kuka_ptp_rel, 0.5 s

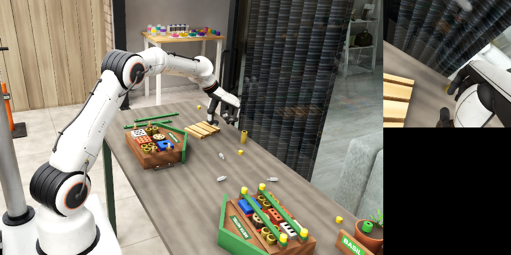R joints -29 37 71 -43 53 37, 756 324 87, -2 -1 -100, 99 -11 -2, 20, tips 24 38 155, 24 95 157, 9 62 105, -14 57 94, -30 55 84. Torso joints 453. Base. Camera 16 -785 720, 42 79 -44, 89 -45 4

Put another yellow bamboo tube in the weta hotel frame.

PTP_REL {A1 7.93, A2 10.34, A3 -15.28, A4 18.89, A5 -3.72, A6 -31.12}
GRIP(19.4)
